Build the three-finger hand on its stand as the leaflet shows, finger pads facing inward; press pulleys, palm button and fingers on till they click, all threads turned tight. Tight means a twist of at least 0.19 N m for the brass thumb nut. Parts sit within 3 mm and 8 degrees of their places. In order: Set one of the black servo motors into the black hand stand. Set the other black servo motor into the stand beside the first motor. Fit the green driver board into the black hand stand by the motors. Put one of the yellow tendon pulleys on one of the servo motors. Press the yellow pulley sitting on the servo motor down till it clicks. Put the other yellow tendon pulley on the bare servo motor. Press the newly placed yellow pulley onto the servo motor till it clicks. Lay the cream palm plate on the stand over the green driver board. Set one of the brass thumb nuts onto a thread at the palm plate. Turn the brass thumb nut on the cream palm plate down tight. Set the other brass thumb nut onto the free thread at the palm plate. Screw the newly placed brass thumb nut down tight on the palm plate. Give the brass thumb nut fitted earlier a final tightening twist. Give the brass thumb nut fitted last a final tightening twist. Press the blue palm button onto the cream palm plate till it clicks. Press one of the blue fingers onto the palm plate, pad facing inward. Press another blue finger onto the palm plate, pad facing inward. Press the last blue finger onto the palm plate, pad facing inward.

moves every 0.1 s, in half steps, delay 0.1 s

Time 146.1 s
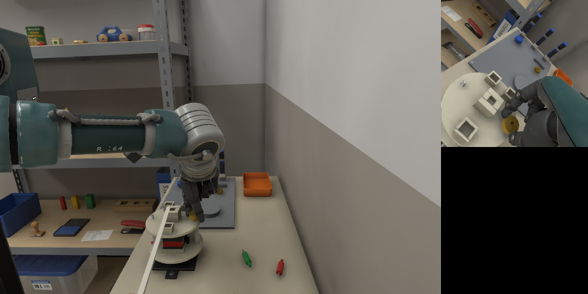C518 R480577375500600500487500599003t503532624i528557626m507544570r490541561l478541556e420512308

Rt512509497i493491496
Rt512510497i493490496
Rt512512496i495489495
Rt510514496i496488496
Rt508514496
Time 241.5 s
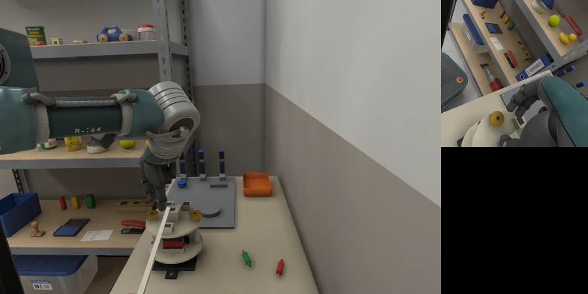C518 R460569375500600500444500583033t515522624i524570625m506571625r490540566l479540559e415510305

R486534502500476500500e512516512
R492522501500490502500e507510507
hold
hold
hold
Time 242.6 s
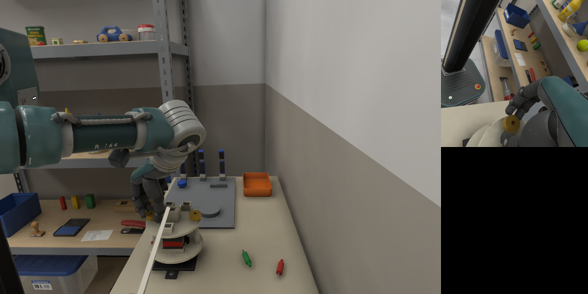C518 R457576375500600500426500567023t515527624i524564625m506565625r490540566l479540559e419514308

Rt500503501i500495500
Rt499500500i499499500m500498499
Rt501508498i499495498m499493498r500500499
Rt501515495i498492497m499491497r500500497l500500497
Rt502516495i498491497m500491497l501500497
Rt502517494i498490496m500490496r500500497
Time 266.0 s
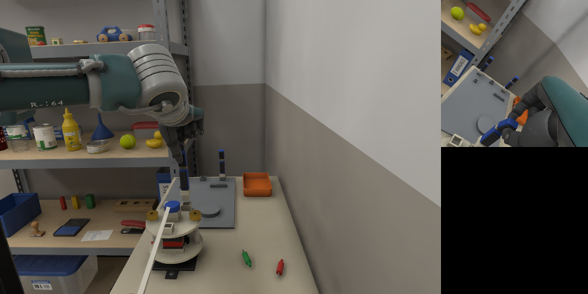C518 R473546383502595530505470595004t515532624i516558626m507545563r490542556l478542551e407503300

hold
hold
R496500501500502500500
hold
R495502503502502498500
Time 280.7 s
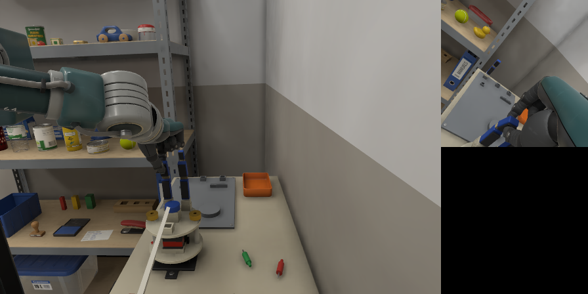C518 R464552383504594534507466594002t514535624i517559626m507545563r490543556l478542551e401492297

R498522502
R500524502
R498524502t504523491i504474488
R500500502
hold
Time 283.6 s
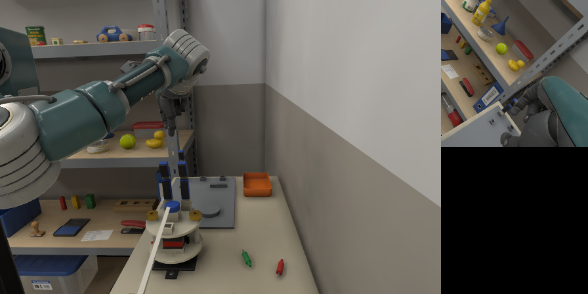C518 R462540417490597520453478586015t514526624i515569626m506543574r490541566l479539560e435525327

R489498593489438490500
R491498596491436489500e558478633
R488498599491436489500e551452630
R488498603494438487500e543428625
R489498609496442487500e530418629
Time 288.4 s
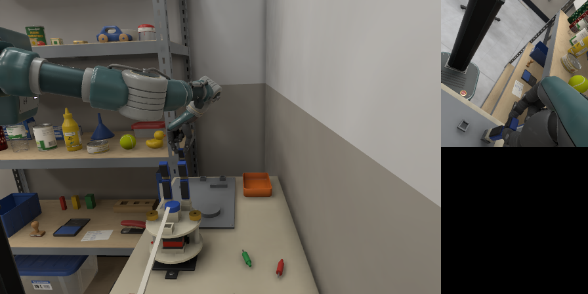C518 R458571469500600500400500503005t515532624i515560626m506544569r490540561l479539555e453516397

R496418501
R496394501m500500497r500501498l500501498
R499384494500502500500e509442491
R510406459500516500500m500500497r499501498l500501499
R525438421500534500500
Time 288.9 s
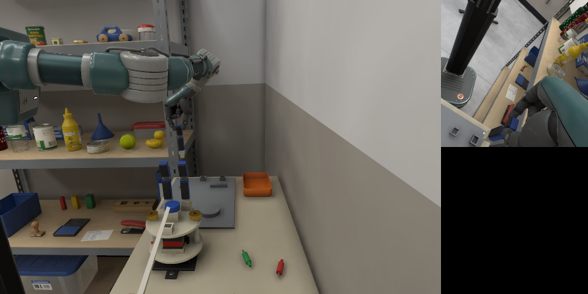C518 R458548468500600500400500503005t515532624i515561626m506544565r490541558l479540552e456505396

R534472402500552500500
R532490401500564500500m500501499r500502499l500501499e497506364
R529500411500568502500e486506369
R525500421500568502500e477504378
R522500428500568500500e469504387
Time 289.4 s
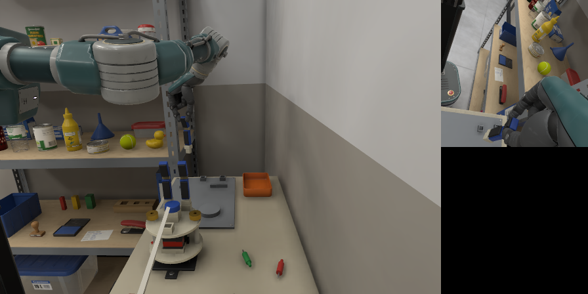C518 R467540445500600500413500549006t515532624i515561626m506545562r490543556l478541551e457503364

R522498430500568500500e463498392
R522498432502568500500
R521498434502570500500
R521498436500570500500
R519498438500568500500
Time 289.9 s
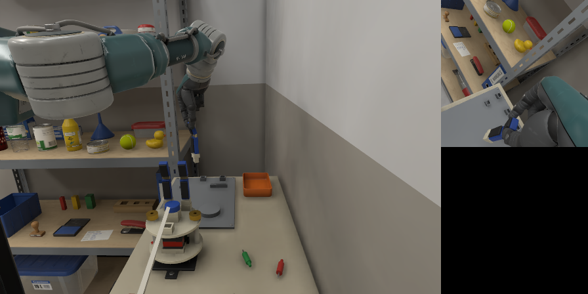C518 R474540426500600500459500591006t515532624i515561626m506545562r490543556l478542551e447503335

R519500438500568500500
R519500438500568500500
R519498438500568498500
R519498438500568498500e447482448
R519498436500570500500
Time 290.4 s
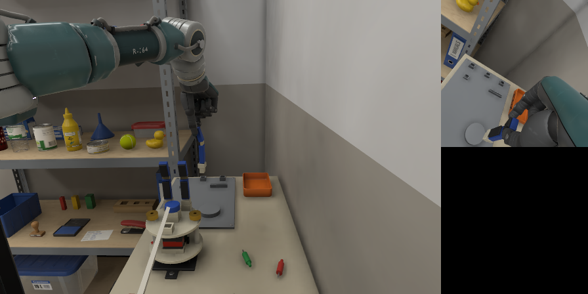C518 R480540410500600500516500599006t515532624i515561626m506545562r490543556l478542551e433500317

R521498436500570500500
R519500434500568500500
R514500431500568500500
R502498428500570500500
R488498426500570500500
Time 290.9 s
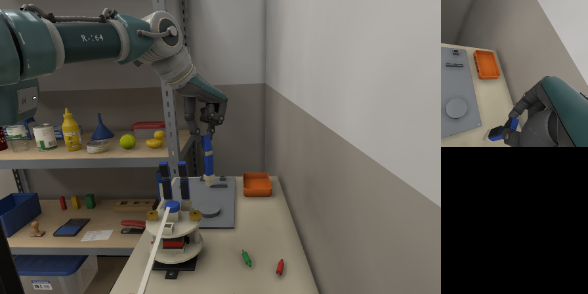C518 R486540391500600500576500565006t515532624i515561626m506545562r490543556l478542551e421497307

R464498428500570500500
R441500433500568500500
R423502441500562500500
R418510448500552500500
R440526467500530502500
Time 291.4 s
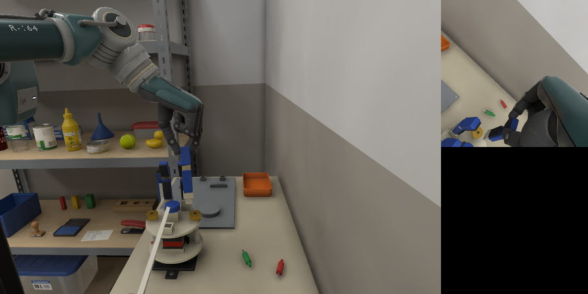C518 R476540371501600500600499508006t515532624i515561626m506545562r490543556l478542551e406495299

R468540485
R490530497
R496512501498500502500
hold
hold
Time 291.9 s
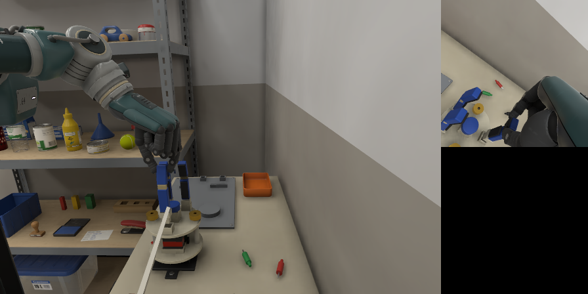C518 R468546366500600500600500495006t515532624i515561626m506545562r490543556l478542551e399494296

hold
hold
hold
hold
hold
R497498504498504498500
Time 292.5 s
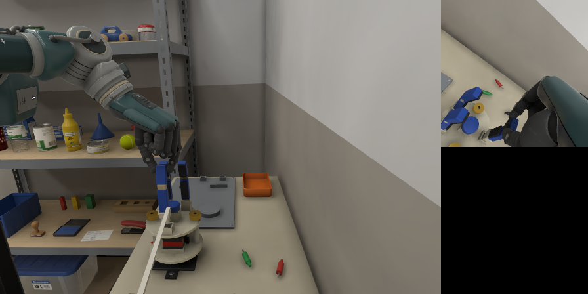C518 R468547366500600500600500494006t515532624i515561626m506545562r490543556l478542551e399494296

R497500508497508495500
R497502508495508495500
R497504506
R498504502
R496504501
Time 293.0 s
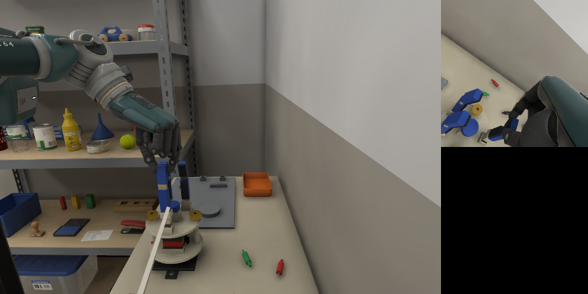C518 R468547367502600497599497490006t515532624i515561626m506545562r490543556l478542551e402495297

R496506501
R498506502
R498506502
R498508502
R496508501
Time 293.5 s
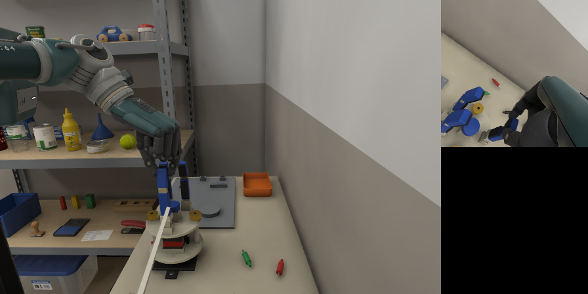C518 R468549367502600497599497490006t515532624i515561626m506545562r490543556l478542551e402495297

R498508502
R498508502
R498508502
hold
R497500504t502508498i501492497
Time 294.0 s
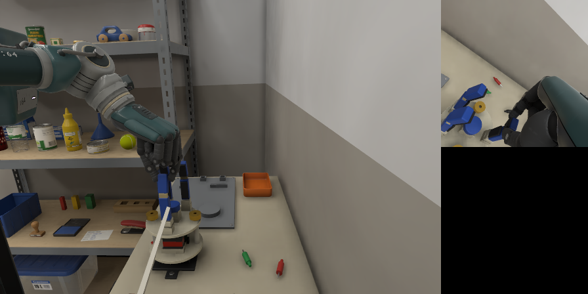C518 R468551367502600497599497490006t515532624i515561626m506545562r490543556l478542551e402495297

hold
R498500502
hold
Rt502514496i502486495m500500502r500500501l500500501
Rt503522492i504478491
R498502502t503524491i504476490m500500501
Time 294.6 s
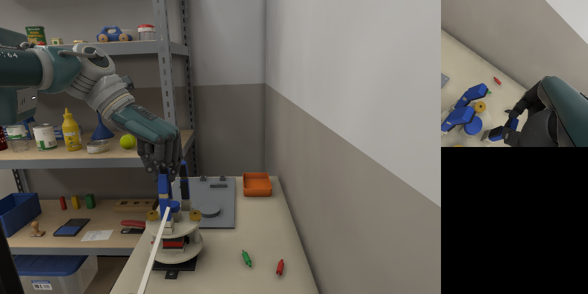C518 R468552367502600497599497490005t516533624i516560625m507545563r490543556l478542551e402495297

R496506501t503524491l501500500
R496510501i503475489m500500499r500500499l501500499
R498514502i498475488
R498518502t504523491
R498522500t507523491i505476489
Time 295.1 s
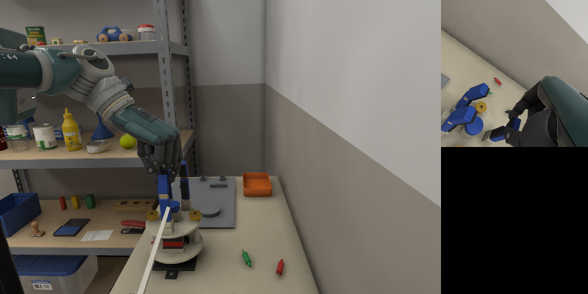C518 R468552367503600497599497490003t513534624i516560625m507545563r490543556l478542551e403496297

R496522497
R496520497
Rt503523491i504478490
hold
hold
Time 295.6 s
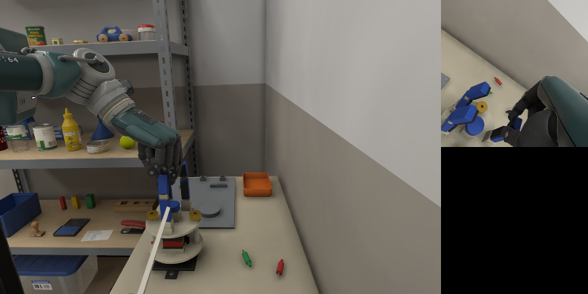C518 R468554367504600497599496490003t517534624i517559625m507545563r490543556l478542551e402496297

Rt501511497i500487496
R501500496t498494502i498507503
R499496496t498493502i498509503
R497496495t498493501i499509502
Rt498494500i498507501
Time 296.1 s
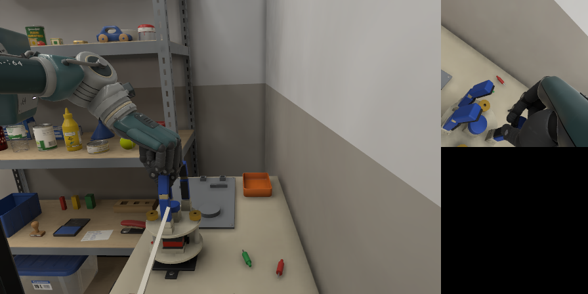C518 R468555368502600497600497490000t518535624i518555624m507545563r490543556l478542551e403496298

R498496498t499496500i498507501
R499494496t499493500i498513501m500499504r500499504l500500502
R501492496i497515501m500499507l500499503
R498488500t499495500r500497504l501498506
R497480504i499502500m500500506r500499505
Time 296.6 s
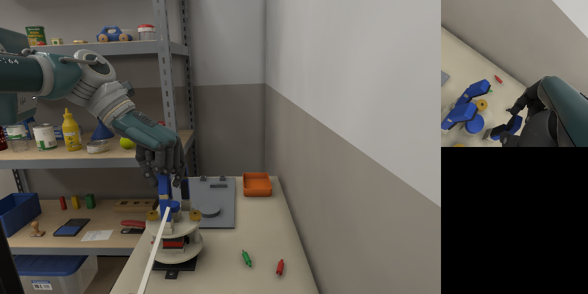C518 R468554366502600497599497490016t516526624i515570625m507544568r490542559l478541553e402496297

R495458505i500498500m500500502r500499505l500500503
R495436505m500500502r500500504l500500502
R492422513i500498500m500500502l500500502
R488420525
R481436550m500500502r500500501
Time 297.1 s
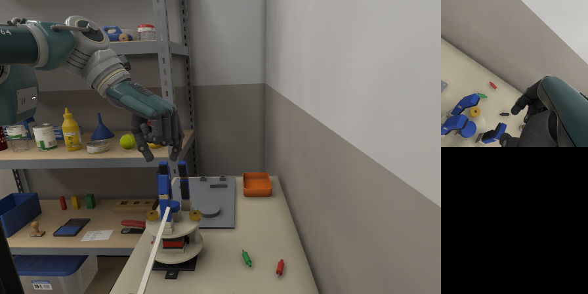C518 R468542368503600497599497490018t516524624i515570625m507543572r490540565l479540558e403495297

R474454571l500499501
R473468577
R477476565
R483488538
R490494513
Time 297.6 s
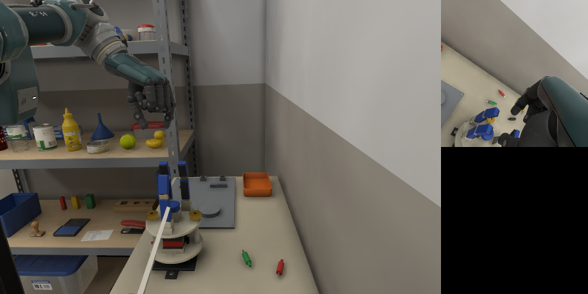C518 R462530383503600497599497490017t516524624i515570625m507543574r490540566l478539560e421496307

hold
Re487480490
hold
hold
hold
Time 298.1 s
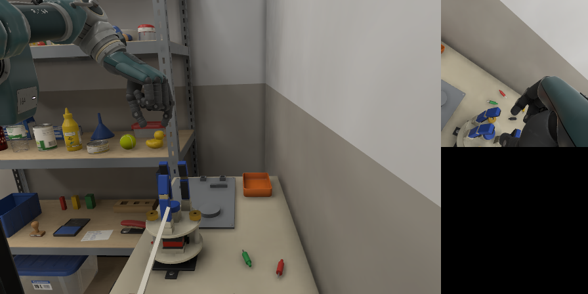C518 R461529385503600497599497490017t516524624i515570625m507543574r490540566l478539560e422495308

hold
hold
hold
hold
hold
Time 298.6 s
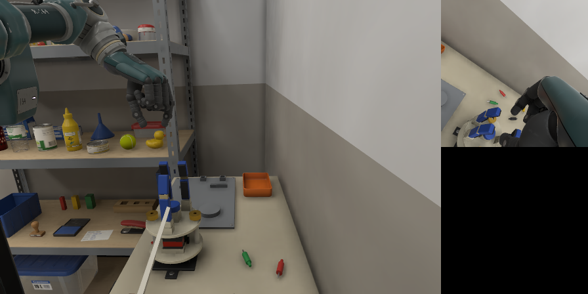C518 R461529385503600497599497490017t516524624i515570625m507543574r490540566l478539560e422495308

hold
hold
hold
hold
hold
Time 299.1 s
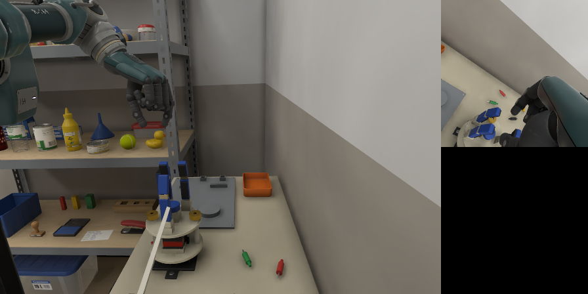C518 R461529385503600497599497490017t516524624i515570625m507543574r490540566l478539560e422495308

done
